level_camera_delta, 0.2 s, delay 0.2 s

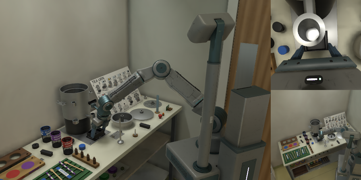R -226 804 1319, -27 94 20, 59 0 81, 83. Base. Camera 842, 0 38 93, 100 1 0

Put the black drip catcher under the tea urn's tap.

R500506500500500500495 B500500500
